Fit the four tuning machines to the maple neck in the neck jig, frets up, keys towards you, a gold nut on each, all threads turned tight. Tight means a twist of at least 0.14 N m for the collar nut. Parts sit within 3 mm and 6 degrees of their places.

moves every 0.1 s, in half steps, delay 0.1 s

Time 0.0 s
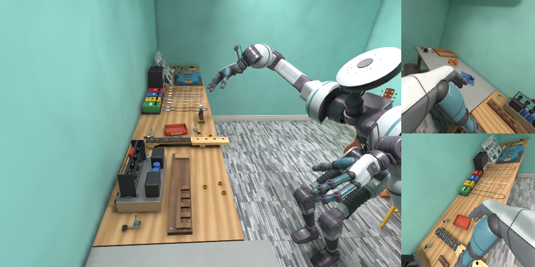C530 R526603568447565446457535583119t521486652i530630654m506630655e630586664 L596620391423556530540505592119t521513652i530370654m506370654e711679359

hold
R500496500 L500496500
R500488500e503486500 L500488500e496496504
R501478501e506472500 L501478501e493488507
R501468501e508458500 L501470501e494480509
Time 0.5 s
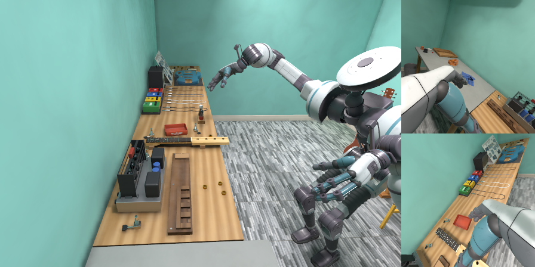C530 R526601568447565446457535583119t521486652i530630654m506630655e630584664 L596618391423556531540505592119t521513652i530370654m506370654e710679359

R501462501e510450498 L501462501e494472509
R500452500e510440498 L500452500e492464509
R500446500e511436497 L500446500e489458506
R501444499500500500500e511436497 L500444500500500500500e486456503
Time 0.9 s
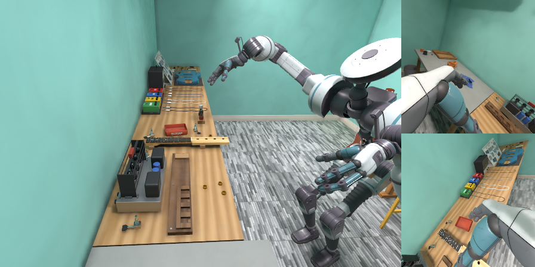C530 R526592568446565446457534583119t521486652i530630654m506630655e632574664 L596609391423556531540505592119t521513652i530370654m506370654e708672361

R503452500e511442497 L500450500e490460504
R500458500e510448498 L500456500e494464506
R499458501e507450498 L500458500499500501500e497464506
R500454500e508448497 L500456500e496464504
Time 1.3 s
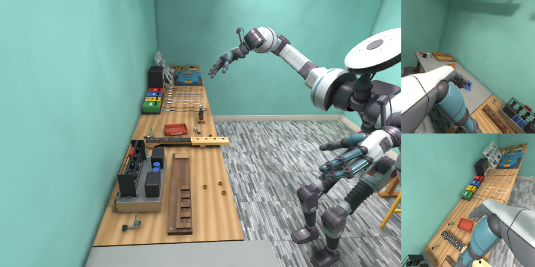C530 R526581568446565446457535583119t521486652i530630654m506630655e634561663 L596598391423556531540505592119t521513652i530370654m506370654e706663361

R500458500e507450498 L500458500e496464504
R500460500e507452498 L500460500e497464506
R500458500499500501500e508450500 L500458500e496464507
R500454500e510446498 L500454500e494460506
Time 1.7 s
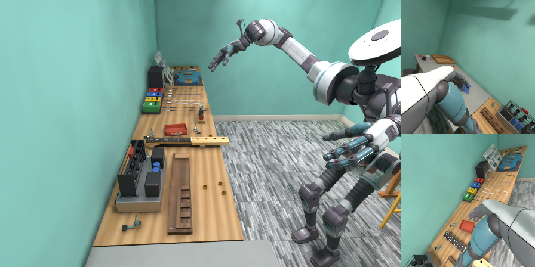C530 R526572568446564445457535583119t521486652i530630654m506630655e636550663 L596589391423556530540506592119t521513652i530370654m506370654e705655362

R501458501e507448498 L500456500e497462506
R503458500e507448498 L501458499e499462507
R501454499e508444497 L500456500e497462509
R500454500e508442497 L501454501e499460507
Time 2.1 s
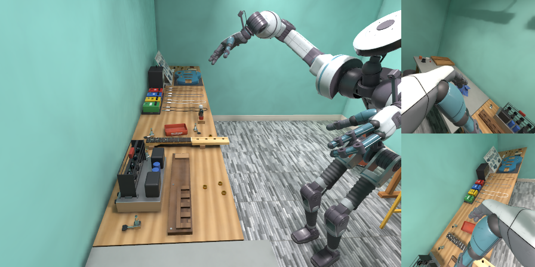C530 R526562568446564445457535583119t521486652i530630654m506630655e638538663 L596579391423556530540506592119t521513652i530370654m506370654e704647364

R500456500e508442497 L501458501e502462510
R501456501e508440497 L500456500e502462510
R501456501e511438497 L500456500e502460513
R500458500e510436496 L500456500e503462514
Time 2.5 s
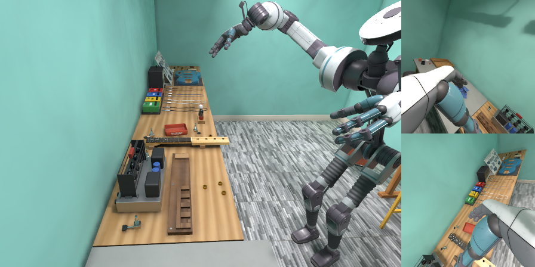C530 R527552568446564445457535583119t521486652i530630654m506630655e639525662 L596569391423556530540505591119t521513652i530370654m506370654e704638366

R500458500e511432494 L500458500e505462515
R500460500e511432494 L500460500e505464518
R500468500e510432493 L500468500e509470522
R497480500e508438491 L499480499e513476524
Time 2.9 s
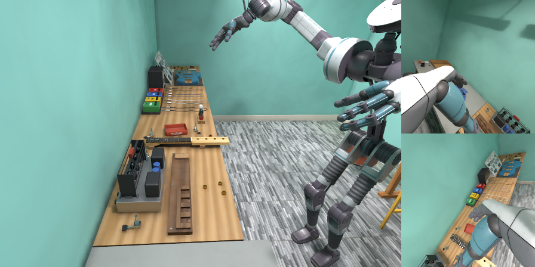C530 R527543568446564445456535583119t521486652i530630654m506630655e642511661 L596560391423556530540505591119t521513652i530370654m506370654e705630369

R496492499501500499500e503458491 L496492499e507488521
R496502499e497482494 L496504499501500499500e497502514
R496506499 Le493504507
hold
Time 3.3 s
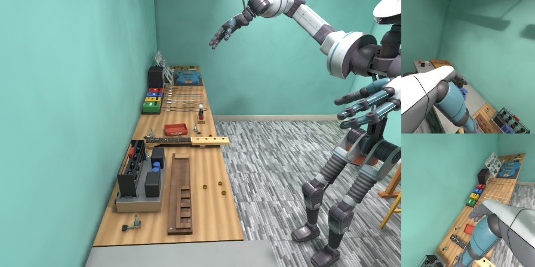C530 R526543568447565446457534583119t521486652i530630654m506630655e642501659 L596560391423556531540504591119t521513652i530370654m506370654e706627374

L501492501
R504494501
hold
B504502499
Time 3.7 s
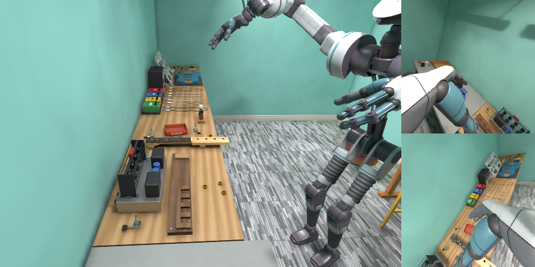C530 R526543568447565446457534583119t521486652i530630654m506630655e642502659 L596559391423556531540505591119t521513652i530370654m506370654e706628374

B512505496
B522509493
B532512491
B541516489
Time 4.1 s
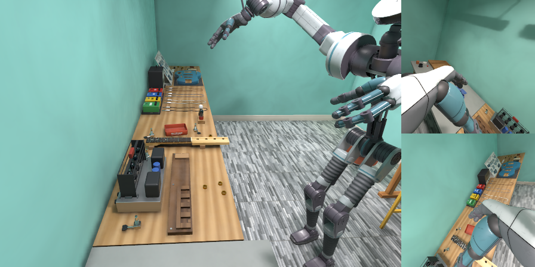C530 R522542567445564446458535584119t521486652i530630654m506630655e640502656 L590558389423556532541505591119t521514652i530370654m506370654e701628371

B548519486
B554521484
B559523482
B562524482
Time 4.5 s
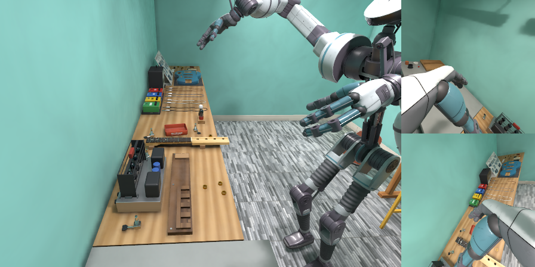C530 R507542559443564449462534586119t521486652i530630654m506630655e630502645 L566559379425556535545505589119t521514652i530370654m506370654e679628357

B563524481
B562524482
B561524482
B557522483
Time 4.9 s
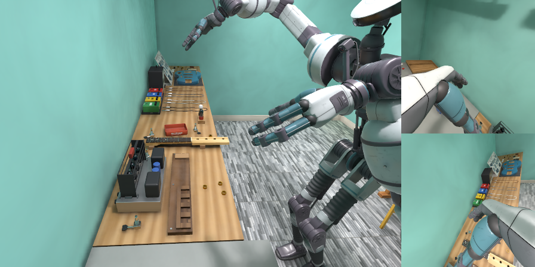C530 R487543551441565452466534588119t521486652i530630654m506630655e615502631 L536559368427556539550505586119t521514652i530370654m506370654e648627341

B552520484
B545518487
B537515489
B529511491
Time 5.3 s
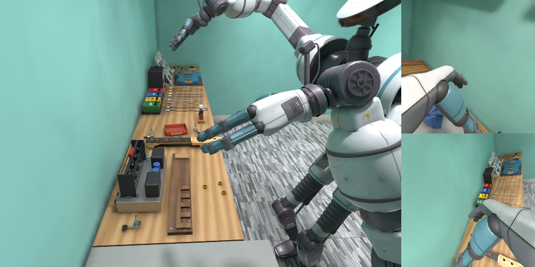C530 R471543546439565455470534589119t521486652i530630654m506630655e602502619 L512560360429556543554504584119t521514652i530370654m506370654e621627328

B519508494
B509504497
hold
hold
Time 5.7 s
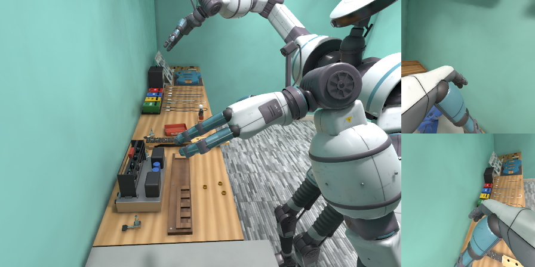C530 R465543545438565456472534590119t521486652i530630654m506630655e597502615 L504560358430556544555504583119t521514652i530370654m506370654e610627323

hold
hold
hold
hold
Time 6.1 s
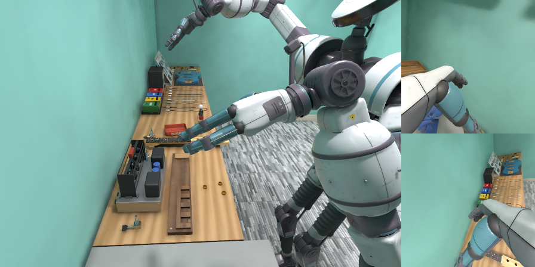C530 R467542546438565456472534590119t521486652i530630654m506630655e597502615 L505559359430556543555505583119t521514652i530370654m506370654e611627324

hold
hold
hold
hold
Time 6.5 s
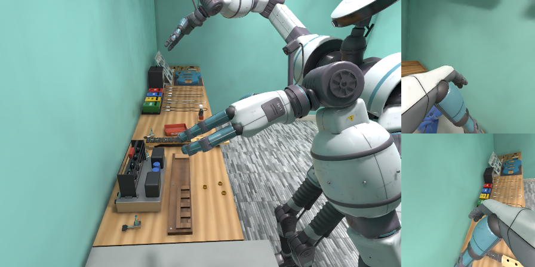C530 R467542545438565456472534590119t521486652i530630654m506630655e597502615 L505559359430556544555505583119t521514652i530370654m506370654e610627323

Ri499500500m500497500
Ri497500500m500476497
Ri494500499m501442479
Ri493500499m502433450
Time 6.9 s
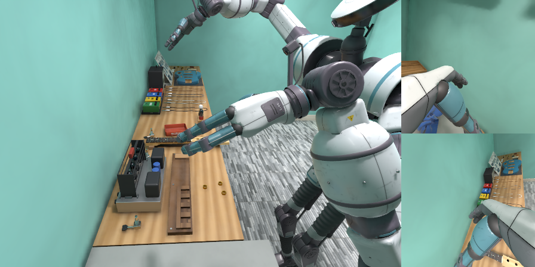C530 R466542545438565456472534590114t521486652i528629654m506613653e597502615 L505559359430556544555505583119t521514652i530370654m506370654e611627323

Rm502454446
Rm502483463
hold
Rm500499495
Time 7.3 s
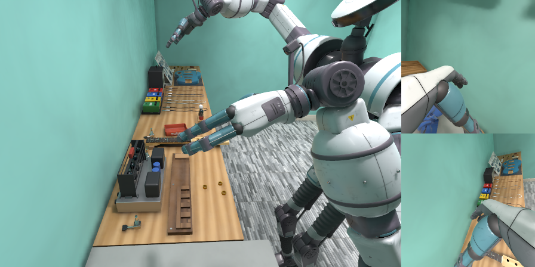C530 R467542545438565456472534590085t521486652i522629653m508555596e597502615 L505559359430556544555505583119t521514652i530370654m506370654e611627323

Rm500500498
hold
R510500504t500502501i500491502
R534500516504498499500t500506501i500487502
R559498529507496498500t500509501i500486501
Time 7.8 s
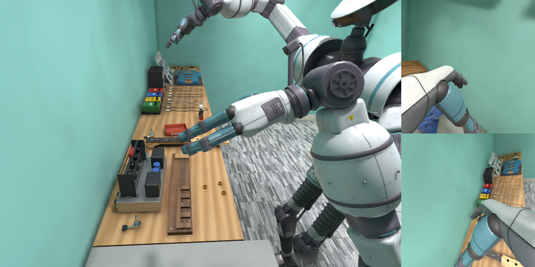C530 R467542545438565456472534590084t521486652i522627653m508554593e598502616 L505559359430556544555505583119t521514652i530370654m506370654e611627323

R571500535508496500500t500511501i500488500
R573504537508496500500t500511501i500490500
R560506530507498498500i500490500
R537508519507498498500t500504498i500490500
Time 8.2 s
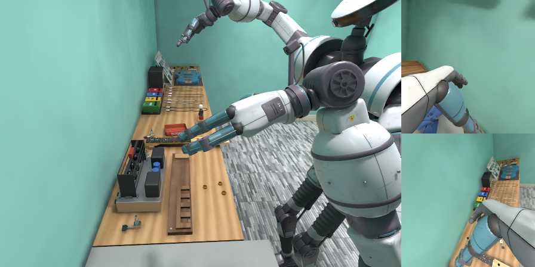C530 R481543552439567458469529590062t522500655i522609654m508554593e607517625 L505559359430556544555505583119t521514652i530370654m506370654e611628323

R521510510t500506499i500489500
R519510510504500499500t500509499i500489500e499550513
R520510511504500499500t499510500i500489500e490564513
R520510514t500511500i501489500e480584512
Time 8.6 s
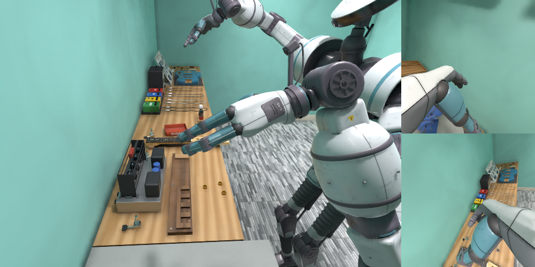C530 R488544555440569459468526591047t522507653i522596655m508554593e609529629 L505559359430556544555505583119t521514652i530370654m506370654e611628323

R520510514501498499500t500511500i500496500e470602508
R517510508504496499500t500511500i500496500e452624501
R516508507t500511500i500497500e436638486
R519516510504500499500t500510500e439640477
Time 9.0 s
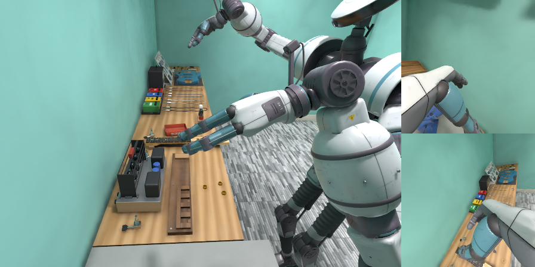C530 R492546558441570460467525591031t521519653i522588655m509554593e602552631 L505559359430556544555505583119t521514652i530370654m506370654e611627323

R524524515504500499500t501503499i501495499m500500499e463618478
R530532518506498500500t500498500i500501500m499500500e490596482
R534532522507498498500t500500501i500500501m500500501
R536534523507498498500t500503501m500500501
